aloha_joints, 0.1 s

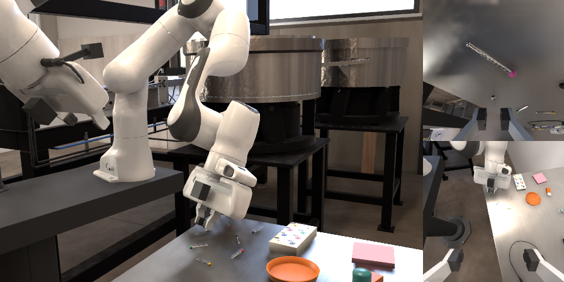R joints 19 -2 0 133 56 47 71, 544 -116 1025, 3 65 -76, 100 -2 2, 80. L joints -37 48 46 130 -20 20 -85, 543 172 756, -11 -44 -89, 97 -24 0, 18. Camera 1147 -497 1116, -64 74 -19, 76 65 -2
[-0.644, 0.845, 0.805, 2.272, -0.343, 0.354, -1.488, 0.22, 0.332, -0.029, -0.004, 2.321, 0.971, 0.819, 1.233, 1.00]

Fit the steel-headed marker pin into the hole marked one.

[-0.635, 0.854, 0.795, 2.267, -0.348, 0.346, -1.488, 0.22, 0.332, -0.029, -0.004, 2.321, 0.971, 0.819, 1.233, 1.00]
